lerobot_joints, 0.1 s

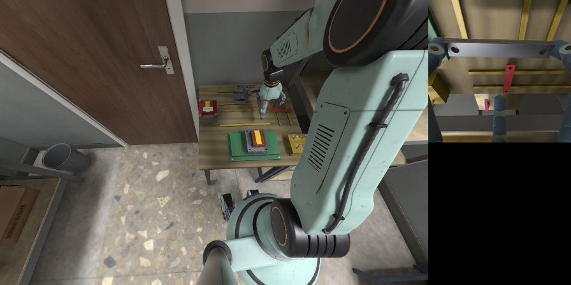R joints 7 23 106 -18 43 41, 454 -118 933, -1 -22 -97, 82 -56 12, 111, tips 0 -70 147, 58 36 147, -46 26 148. Torso joints 265. Base. Camera 33 202 1492, 42 -6 -91, -13 -99 0
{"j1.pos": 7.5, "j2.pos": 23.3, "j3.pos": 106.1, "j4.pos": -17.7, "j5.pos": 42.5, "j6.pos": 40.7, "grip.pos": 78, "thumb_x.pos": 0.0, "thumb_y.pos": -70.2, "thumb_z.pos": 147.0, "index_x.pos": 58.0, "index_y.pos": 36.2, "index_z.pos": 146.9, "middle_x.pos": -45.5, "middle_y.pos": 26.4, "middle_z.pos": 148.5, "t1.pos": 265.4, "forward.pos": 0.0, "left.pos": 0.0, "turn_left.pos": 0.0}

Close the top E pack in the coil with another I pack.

{"j1.pos": 8.2, "j2.pos": 16.2, "j3.pos": 114.9, "j4.pos": -17.9, "j5.pos": 41.2, "j6.pos": 40.6, "grip.pos": 68, "thumb_x.pos": -1.0, "thumb_y.pos": -60.1, "thumb_z.pos": 148.0, "index_x.pos": 48.7, "index_y.pos": 22.7, "index_z.pos": 148.0, "middle_x.pos": -45.2, "middle_y.pos": 26.3, "middle_z.pos": 148.5, "t1.pos": 265.4, "forward.pos": 0.0, "left.pos": -0.2, "turn_left.pos": 0.0}
